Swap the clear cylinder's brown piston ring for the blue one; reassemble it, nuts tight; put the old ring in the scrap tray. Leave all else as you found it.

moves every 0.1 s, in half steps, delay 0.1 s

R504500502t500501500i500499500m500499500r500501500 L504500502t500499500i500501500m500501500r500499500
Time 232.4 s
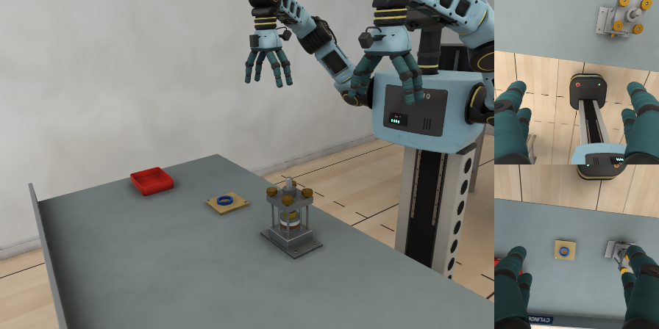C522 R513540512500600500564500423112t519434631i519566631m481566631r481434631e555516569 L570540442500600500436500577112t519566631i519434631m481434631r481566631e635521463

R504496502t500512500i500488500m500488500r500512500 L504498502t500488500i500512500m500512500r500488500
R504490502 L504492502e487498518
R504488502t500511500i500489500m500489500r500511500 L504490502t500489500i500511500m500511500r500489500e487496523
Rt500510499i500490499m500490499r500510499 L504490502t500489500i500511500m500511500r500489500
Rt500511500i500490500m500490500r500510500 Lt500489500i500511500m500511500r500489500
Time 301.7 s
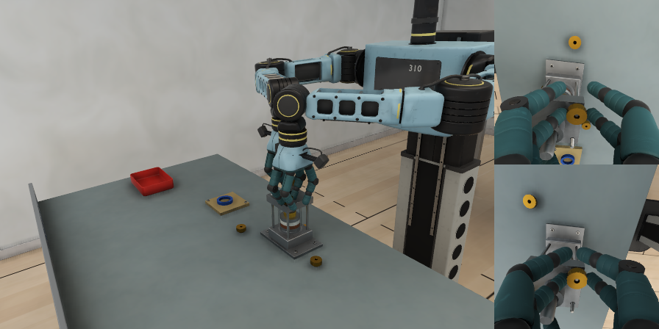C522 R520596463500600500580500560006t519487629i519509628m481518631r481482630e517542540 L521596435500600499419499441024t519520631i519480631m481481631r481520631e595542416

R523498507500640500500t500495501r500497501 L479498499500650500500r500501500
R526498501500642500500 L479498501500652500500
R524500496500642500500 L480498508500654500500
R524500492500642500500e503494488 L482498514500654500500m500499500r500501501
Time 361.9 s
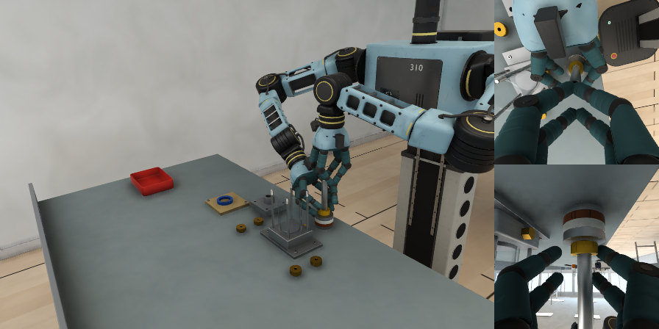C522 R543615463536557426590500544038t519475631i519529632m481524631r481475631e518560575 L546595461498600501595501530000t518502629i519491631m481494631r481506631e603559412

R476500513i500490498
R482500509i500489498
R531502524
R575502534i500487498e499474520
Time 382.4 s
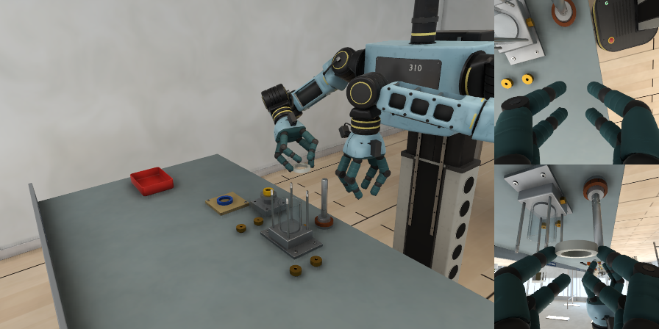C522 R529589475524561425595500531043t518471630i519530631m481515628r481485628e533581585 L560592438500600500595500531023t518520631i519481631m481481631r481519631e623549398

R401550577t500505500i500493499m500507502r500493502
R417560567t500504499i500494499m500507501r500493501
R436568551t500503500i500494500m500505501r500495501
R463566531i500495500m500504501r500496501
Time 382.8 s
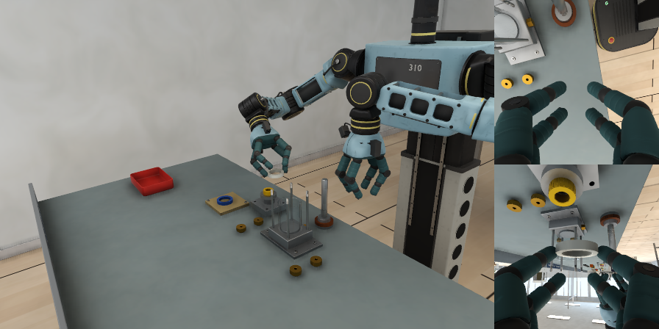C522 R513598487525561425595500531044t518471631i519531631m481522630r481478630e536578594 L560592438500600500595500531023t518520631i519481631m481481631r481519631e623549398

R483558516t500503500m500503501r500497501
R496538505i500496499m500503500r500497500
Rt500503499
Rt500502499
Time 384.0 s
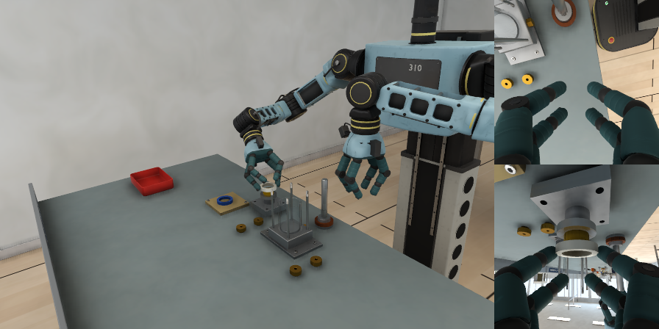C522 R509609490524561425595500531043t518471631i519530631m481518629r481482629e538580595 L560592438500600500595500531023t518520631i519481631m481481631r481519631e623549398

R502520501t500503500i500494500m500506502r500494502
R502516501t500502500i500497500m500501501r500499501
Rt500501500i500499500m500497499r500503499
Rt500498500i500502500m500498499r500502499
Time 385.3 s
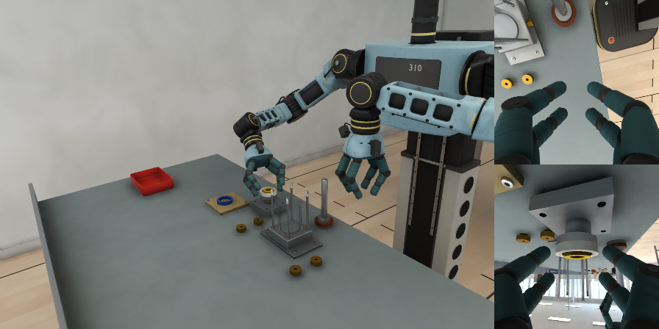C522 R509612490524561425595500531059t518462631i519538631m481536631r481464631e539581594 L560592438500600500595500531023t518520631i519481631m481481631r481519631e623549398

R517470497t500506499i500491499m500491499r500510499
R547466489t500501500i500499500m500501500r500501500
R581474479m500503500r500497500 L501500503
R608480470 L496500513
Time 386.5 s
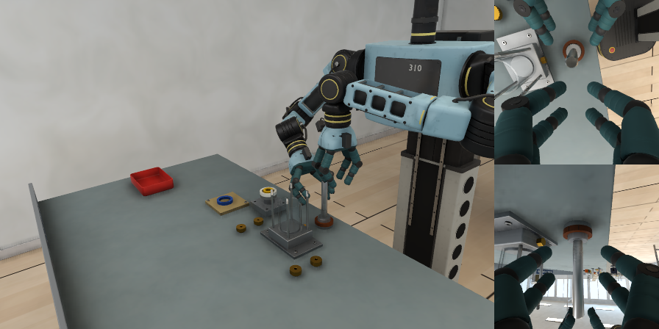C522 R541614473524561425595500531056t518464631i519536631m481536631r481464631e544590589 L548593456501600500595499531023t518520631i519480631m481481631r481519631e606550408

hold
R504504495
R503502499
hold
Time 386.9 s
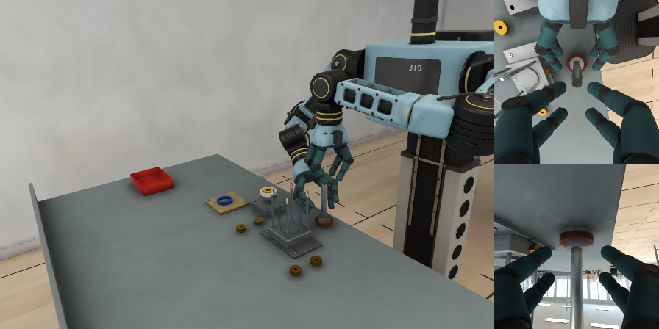C522 R543618470524561425595500531056t518464631i519536631m481536631r481464631e545592585 L546593460500600499595500531023t518520631i519480631m481481631r481519631e602550411

hold
hold
R503506493 L504502500t500495500i500506500m500505500r500495500
R507512486 L504504500
R509518476 Lt500495500m500506500r500495500
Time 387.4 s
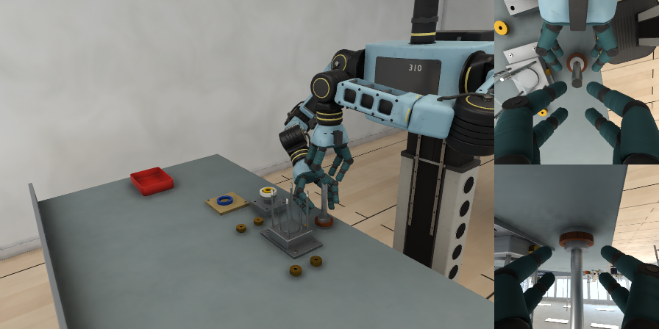C522 R543619469524561425595500531056t518464631i519536631m481536631r481464631e545592585 L546593461500600500595500531019t518518631i519483631m481483631r481518631e602550410

R508522473 L503502499t500495500i500506500m500506500r500495500
R510522474 Lt500495500i500506500m500506500r500495500
R508520479 Lt500495500i500506500m500506500r500495500
Lt500495500i500506500m500506500r500495500
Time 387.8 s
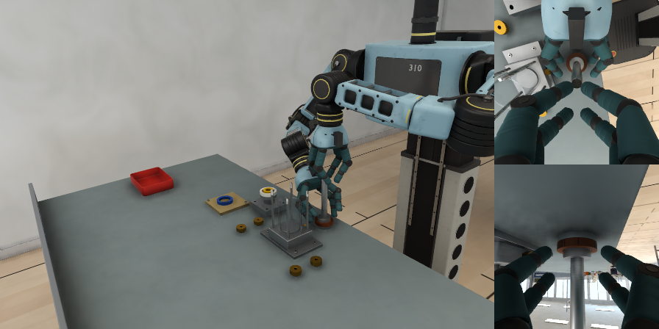C522 R544622465524561425595500531056t518464631i519536631m481536631r481464631e546595581 L546593460500600500595500531006t518511631i519489631m481489631r481512631e602550410

Lt500495500i500506500m500506500r500495500
Lt500495500r500495500
Lt500496498i500506497m500506497r500494497
L502504501t500492496i500513494m500513494r500488494
Rt500506500i500494500m500494500r500506500 L503510499t500496498i500508497m500507497r500494497
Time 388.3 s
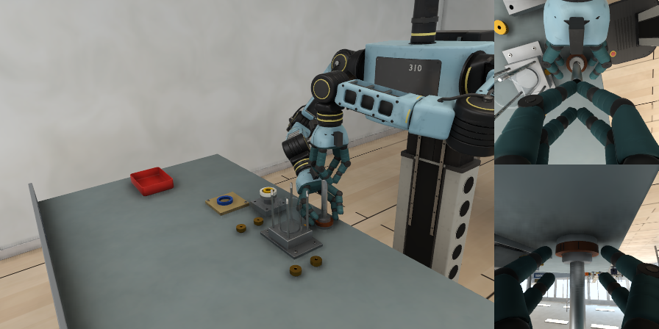C522 R545623464524561425595500531056t518464631i519536631m481536631r481464631e546596580 L546593460500600500595500531000t518507631i519494632m481494632r481507631e602550410

Rt500512500i500488500m500488500r500512500 L503516499
Rm500488500 L503518499
Rt500508498i500486497m500486497r500514497 L504524500i500505498
Rt500522492i500465486m500469487r500531487 L504528500t500493497i500508496m500509495r500491496
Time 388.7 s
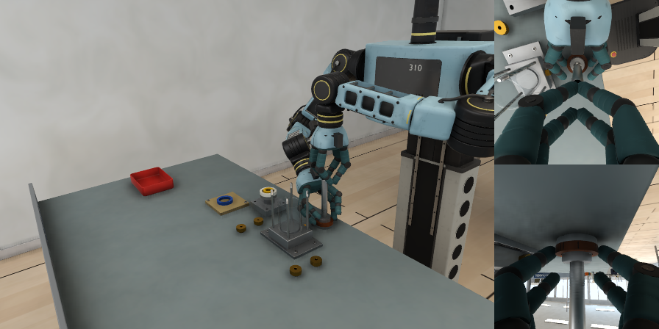C522 R545623464524561425595500531045t518470632i519531632m481528631r481473631e546595580 L546594460499600500595501531000t518507631i519496631m481495631r481507631e603550410

Rt500534484i500449470m500456473r500544473 L504530500499500497500i500509497m500510496
Rt500535483i500449468
R500494500t500537484i500448469m500477485r500523485
R500488500t500533487i500452474m500483490r500517490 Li500508498
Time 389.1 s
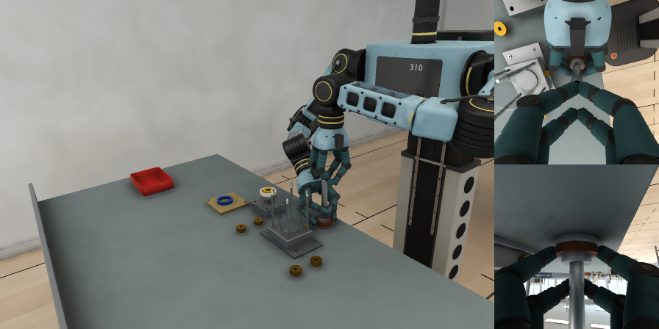C522 R545623464524561425595500531041t519472630i519529631m481503622r481497622e546596579 L546595460499600501595501531000t518507631i519496629m481495631r481507631e603551410

R500484500t500531489i500455478m500486493r500514493
R500480500t500529490i500458480m500488493r500512493
R500478500t500527491i500460482m500489494r500511494
R500478500t500525492i500462484m500491495r500509495
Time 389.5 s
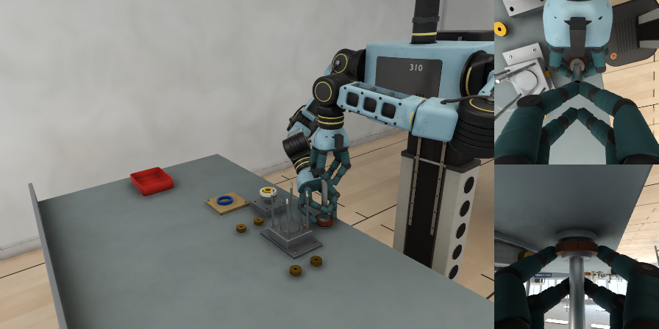C522 R545622464524562425595500531042t519472630i519529631m481504624r481496624e546595579 L546595460499600502595501531000t518508631i519497629m481495631r481507631e603551410

R499476502t500524493i500464486m500492496r500508496
R499478502t500523493i500465486m500493496r500507496
R499478502i500466487m500493496r500507496
R499480502t499523494i500467488m500494497r500506497
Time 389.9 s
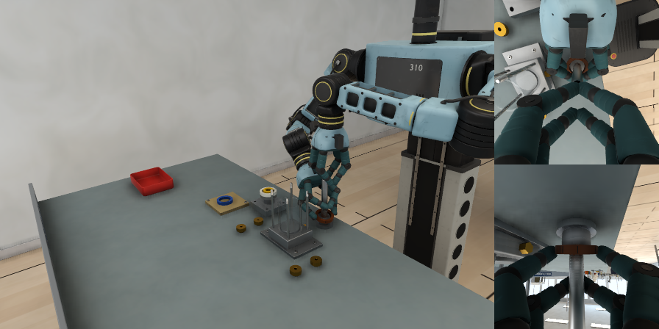C522 R545619463524561425595500531042t519471631i519529631m481506625r481495625e545595579 L546595460499600502595501531000t518508631i519497629m481495631r481507631e603551410

Rt499522494
hold
Ri500468488m500494497r500505497
Ri500468489m500495498r500505498
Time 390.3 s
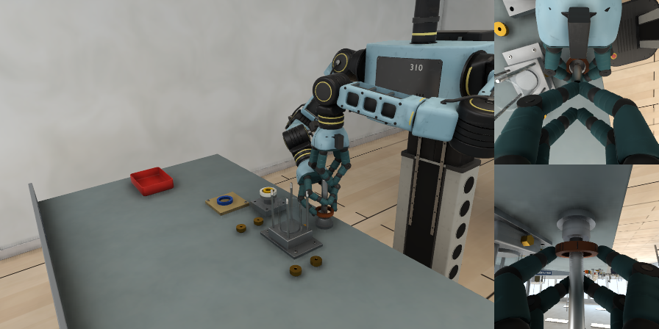C522 R545616464524561425595500531042t518471631i519530631m481506625r481494625e545594579 L546595460499600502595501531000t518507631i519497629m481495631r481507631e603551410

Rt500521494i500469489r500504498
hold
R499502497t500510498i500484496m500498499r500502499 L503520499
Rt501500500i500499500m500500499r500501500 L503510499
R501496498t500498500i500501500m500501500r500499500 L503500499t500495498i500505499m500507496r500493497
R502484501t500499500m500501500r500499500 L503490499t500501500i500497501m500498499r500501499
R502464501 L507486495t500509500i500487501m500489499r500509500
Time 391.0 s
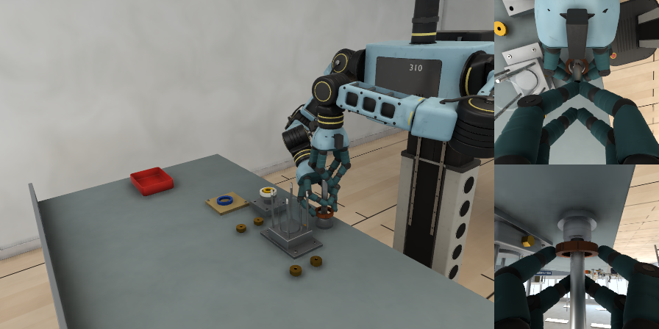C522 R545617464524561425595500531046t519470631i519532632m481507625r481493626e544595579 L546595460499600501595500531000t518508631i519497629m481495631r481507631e603551410

R502442501 L515486483t500511500i500485501m500486500r500512500
R504422500 L529488463
R504404500 L544494437
R503400499 L555498418t500502500
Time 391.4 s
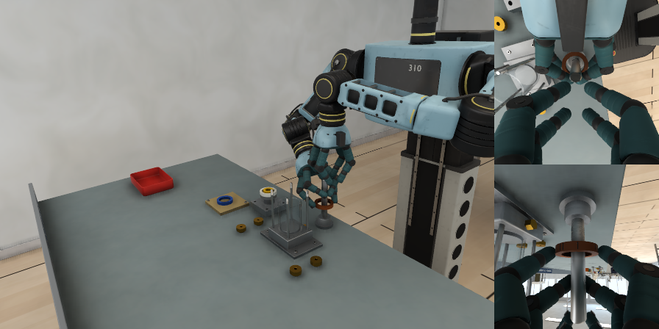C522 R544609464524561425595500530047t518469631i519532632m481508626r481492626e542593578 L547593458500600500595500531017t518518631i519484631m481484631r481517631e605550408

R503404499t500501500 L559500409i500498500
R498418504 L556500416i500499500
R491434514t500502500 L545498435
R475454534 L531498457
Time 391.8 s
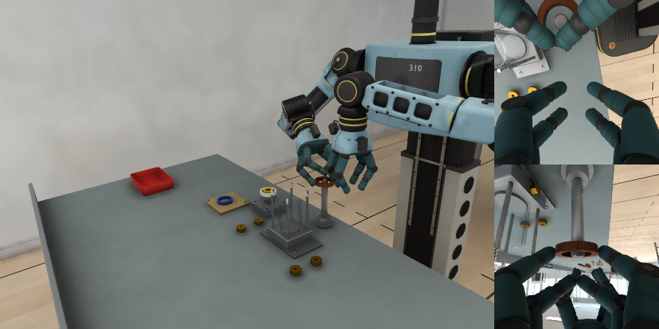C522 R544593464524562425595500530047t518469631i519532632m481508626r481492626e537590575 L556592444500600500595500531022t518519631i519481631m481481631r481519631e618549400

R450476563500498500500i500498500
R430498586
R418516601
R414530605t500501499i500497499
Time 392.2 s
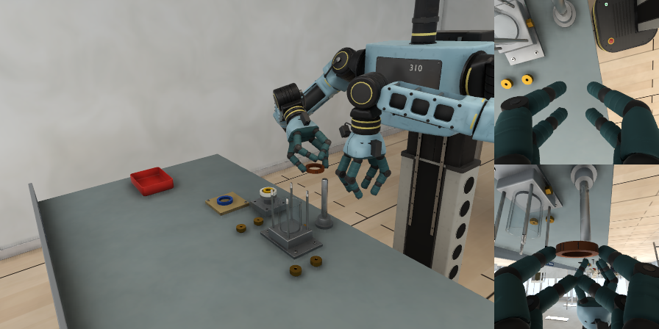C522 R538587472524562425595500531046t518470631i519532632m481508626r481492626e536586581 L560592438500600500595500531023t518519631i519481631m481481631r481519631e623549398

R414538605e531468588 L502500501
R416544606e534472576
R416546606e534474563
R416546606e530476552
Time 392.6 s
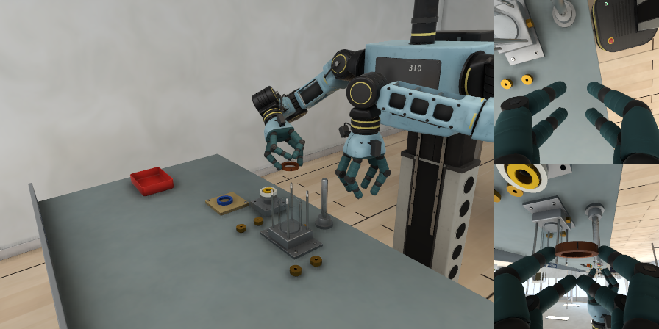C522 R523593489525561425595500531046t518469630i519532631m481508626r481492626e540580597 L560592439500600500595500531023t518519631i519481631m481481631r481519631e623549398

R416548606e526480539
R422556598t499502500i500497500e521490526
R436568582e518502513
R456582559
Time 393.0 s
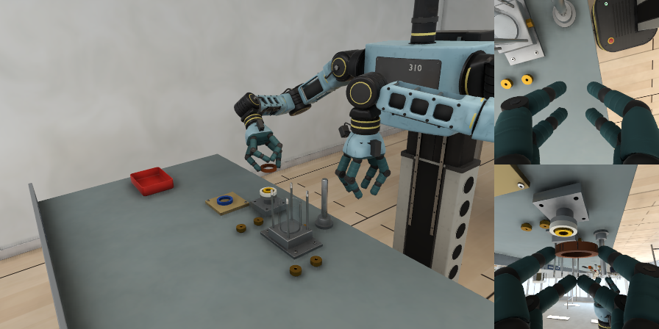C522 R509600505525561425595500531046t518469630i519532631m481508626r481492626e545577604 L560592439500600500595500531023t518519631i519481631m481481631r481519631e623549398

R475592534
R490590517
R498578508t501502501
R501560503
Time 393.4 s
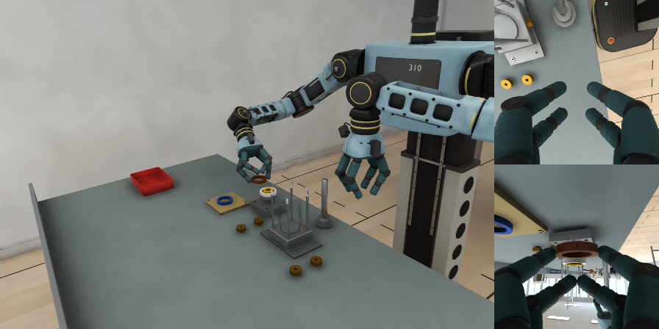C522 R503614513525561425595500532046t517470630i519532631m481508626r481492626e547580604 L560592439500600500595500531023t518519631i519481631m481481631r481519631e623549398

R502542501
R504530500
R504522500t500502499
R502516501t500492499i500506500m500518503r500482503
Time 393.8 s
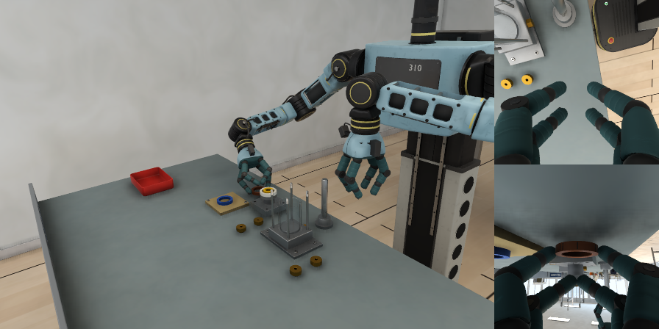C522 R503623513525561425595500531046t518470631i519532631m481508626r481492626e549582603 L560592439500600500595500531023t518519631i519481631m481481631r481519631e623549398

R502510501t500490500i500507500m500523505r500477505
Rt501490500i500508500m500523505r500477505
Rt500498500m500515503r500484503
Rt500503500i500506500m500509501
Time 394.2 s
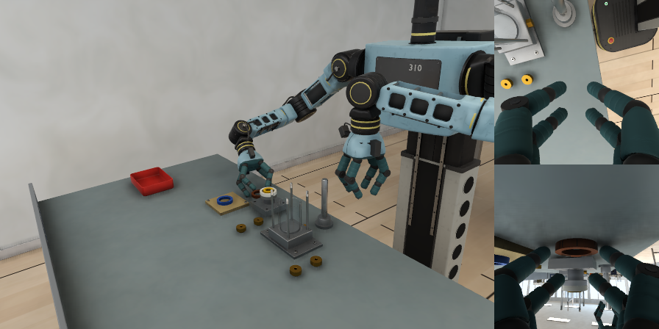C522 R503625513525562425595500531058t518461631i519535631m481526630r481474630e549583602 L560592439500600500595500531023t518519631i519481631m481481631r481519631e623549398

Rt500505500i500506500r500495500
Rt500501500i500509500m500505500r500495500
R503498499i500509500
Rt500497500i500510500m500505500r500495500
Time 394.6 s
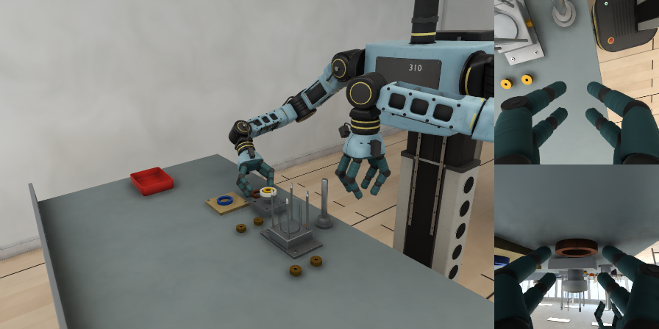C522 R503625513525562425595500531059t518463631i519538631m481535631r481465631e549583602 L560592439500600500595500531023t518519631i519481631m481481631r481519631e623549398

Rt500497500i500508499
Rt500497500i500502500
Ri500494500
hold
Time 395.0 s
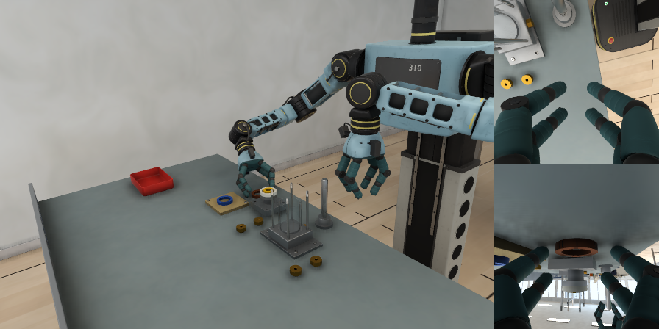C522 R503625513525562425595500531071t518460631i519547631m481539631r481461631e549583602 L560592439500600500595500531023t518519631i519481631m481481631r481519631e623549398

Rt500501500
Rt500501500i500497500
Ri500498500
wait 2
R502484501
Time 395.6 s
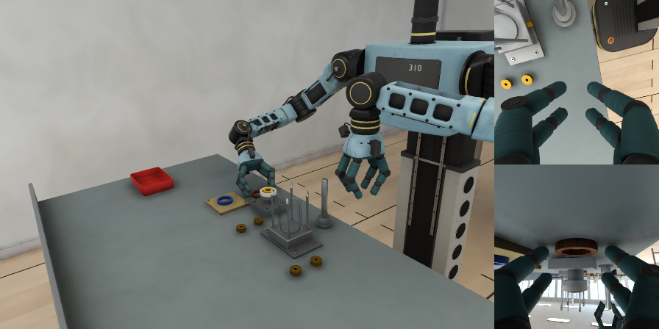C522 R503625513525562425595500531064t518461631i519540631m481539631r481461631e549583602 L560592439500600500595500531023t518519631i519481631m481481631r481519631e623549398

R502470501t500501500i500499500m500499500r500501500
R494454499t500505500i500493500m500493500r500507500
R480446495t500501500i500499500m500499500r500501500
R443456484i500499500
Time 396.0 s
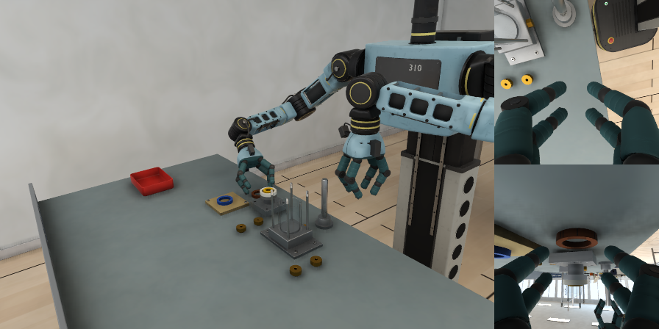C522 R502621513524562425595500531061t518462631i519539631m481538631r481462631e548582603 L560592439500600500595500531023t518519631i519481631m481481631r481519631e623549398

R407472476t500499500m500502500r500498500
R384486469
R380492467500502500500
R400494472
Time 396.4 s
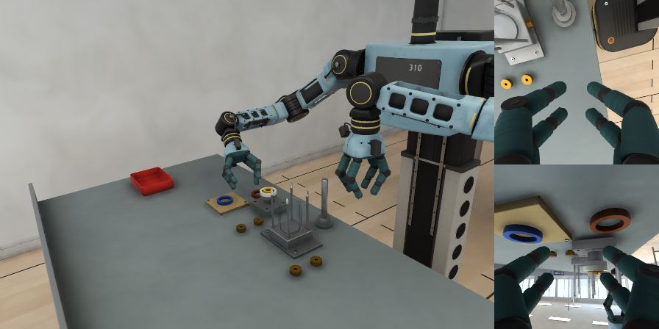C522 R490616510525561425595500531059t518462631i519537631m481538631r481462631e539581594 L560592439500600500595500531023t518519631i519481631m481481631r481519631e623549398

R426494478
R458494486
hold
hold
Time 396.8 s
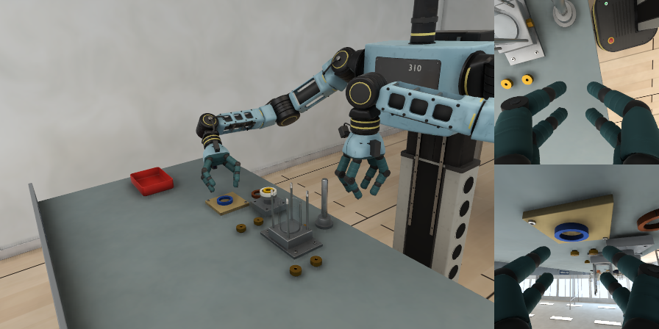C522 R475615506525561425595499531059t518462631i519537631m481538631r481462631e531580582 L560592439500600500595500531023t518519631i519481631m481481631r481519631e623549398

hold
R502500501
hold
R505506494t500503500i500496500m500496500r500504500
R507514481t500506499i500491499m500491499r500509499
